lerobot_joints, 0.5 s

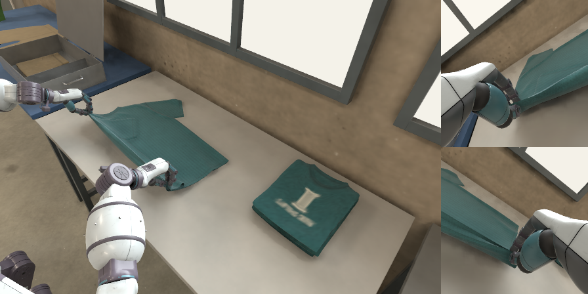R joints 95 75 -59 135 -145 69 -113, 689 -300 884, 32 -1 -95, 95 -4 32, 0, tips 21 53 151, 26 72 154, 6 68 153. L joints 89 74 -51 130 39 -64 59, 715 312 887, 32 -1 -95, -95 3 -32, 0, tips 24 -53 150, 32 -73 154, 6 -71 153. Torso joints 273. Base. Camera 294 -903 1709, 56 48 -68, 67 -74 3
{"right_j1.pos": 95.0, "right_j2.pos": 74.9, "right_j3.pos": -58.8, "right_j4.pos": 134.8, "right_j5.pos": -144.8, "right_j6.pos": 69.2, "right_j7.pos": -113.3, "right_grip.pos": 0, "right_thumb_x.pos": 20.9, "right_thumb_y.pos": 53.4, "right_thumb_z.pos": 150.9, "right_index_x.pos": 26.0, "right_index_y.pos": 71.9, "right_index_z.pos": 154.4, "right_middle_x.pos": 6.1, "right_middle_y.pos": 67.8, "right_middle_z.pos": 153.1, "left_j1.pos": 88.8, "left_j2.pos": 74.0, "left_j3.pos": -50.9, "left_j4.pos": 130.3, "left_j5.pos": 38.6, "left_j6.pos": -63.9, "left_j7.pos": 58.5, "left_grip.pos": 0, "left_thumb_x.pos": 24.3, "left_thumb_y.pos": -52.8, "left_thumb_z.pos": 149.8, "left_index_x.pos": 31.5, "left_index_y.pos": -72.5, "left_index_z.pos": 153.9, "left_middle_x.pos": 6.0, "left_middle_y.pos": -71.0, "left_middle_z.pos": 153.3, "t1.pos": 272.8, "forward.pos": 0.0, "left.pos": 0.0, "turn_left.pos": 0.0}

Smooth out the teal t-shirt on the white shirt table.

{"right_j1.pos": 93.6, "right_j2.pos": 77.7, "right_j3.pos": -62.1, "right_j4.pos": 138.3, "right_j5.pos": -147.2, "right_j6.pos": 68.4, "right_j7.pos": -109.9, "right_grip.pos": 0, "right_thumb_x.pos": 26.1, "right_thumb_y.pos": 82.8, "right_thumb_z.pos": 136.5, "right_index_x.pos": 28.8, "right_index_y.pos": 46.6, "right_index_z.pos": 143.5, "right_middle_x.pos": 6.7, "right_middle_y.pos": 58.8, "right_middle_z.pos": 148.5, "left_j1.pos": 87.1, "left_j2.pos": 77.4, "left_j3.pos": -53.6, "left_j4.pos": 133.7, "left_j5.pos": 37.3, "left_j6.pos": -63.0, "left_j7.pos": 61.5, "left_grip.pos": 0, "left_thumb_x.pos": 26.1, "left_thumb_y.pos": -79.0, "left_thumb_z.pos": 136.8, "left_index_x.pos": 29.0, "left_index_y.pos": -50.3, "left_index_z.pos": 144.2, "left_middle_x.pos": 6.5, "left_middle_y.pos": -61.4, "left_middle_z.pos": 148.8, "t1.pos": 272.6, "forward.pos": -0.1, "left.pos": -0.1, "turn_left.pos": 0.0}
